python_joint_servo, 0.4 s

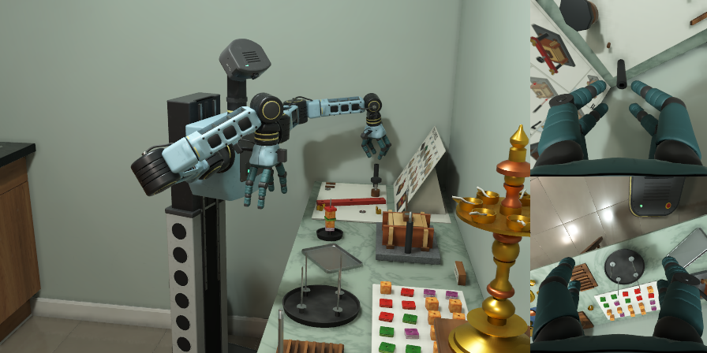R joints 133 84 -98 125 -64 116 137, 319 -326 295, 0 0 -100, 0 100 0, 112, tips 19 -66 131, 19 66 131, -19 66 131, -19 -66 131. L joints 88 106 -83 79 -101 86 137, 291 724 154, 6 23 -97, -97 26 0, 32, tips 18 24 131, 19 -24 131, -19 -23 131, -19 24 131. Torso joints 647. Base. Camera 969 -1607 776, -43 85 -29, 89 45 0
right.servo_j([2.327, 1.459, -1.705, 2.174, -1.121, 2.018, 2.384])
right.gripper.move(0.112)
right.move_thumb(0.019, -0.066, 0.131)
right.move_index(0.019, 0.066, 0.131)
right.move_middle(-0.019, 0.066, 0.131)
right.move_ring(-0.019, -0.066, 0.131)
left.servo_j([1.532, 1.854, -1.440, 1.373, -1.756, 1.498, 2.397])
left.gripper.move(0.032)
left.move_thumb(0.018, 0.024, 0.131)
left.move_index(0.019, -0.024, 0.131)
left.move_middle(-0.019, -0.023, 0.131)
left.move_ring(-0.019, 0.024, 0.131)
torso.move(0.647)
base.move(0.000, 0.000, 0.000)

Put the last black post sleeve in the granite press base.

right.servo_j([2.326, 1.460, -1.706, 2.176, -1.122, 2.017, 2.385])
left.servo_j([1.528, 1.842, -1.442, 1.325, -1.763, 1.486, 2.388])
left.move_index(0.019, -0.025, 0.131)
left.move_middle(-0.019, -0.023, 0.130)
